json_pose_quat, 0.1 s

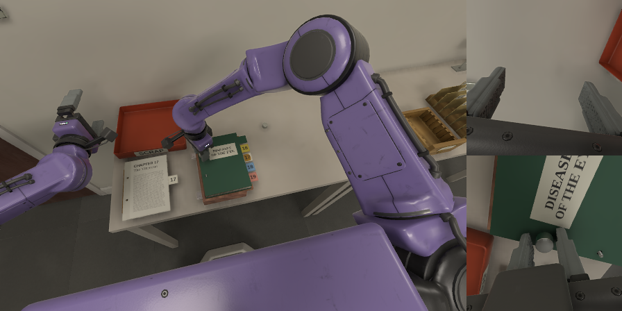R 484 17 77, 0 0 -100, -87 -49 0, 32. L 573 292 261, 99 0 -15, -15 0 -99, 94. Base. Head -12 60. Camera 115 -14 685, 48 -10 -87, -21 -98 0
{"right": {"position": [0.484, 0.017, 0.077], "rotation": [0.000, 0.862, -0.507, 0.000], "gripper": 0.032}, "left": {"position": [0.573, 0.292, 0.261], "rotation": [0.462, -0.536, 0.536, -0.462], "gripper": 0.094}, "base": [0.000, 0.000, 0.000], "head": [-0.213, 1.052]}

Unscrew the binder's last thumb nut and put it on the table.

{"right": {"position": [0.485, 0.017, 0.078], "rotation": [0.000, 0.814, -0.581, 0.000], "gripper": 0.000}}
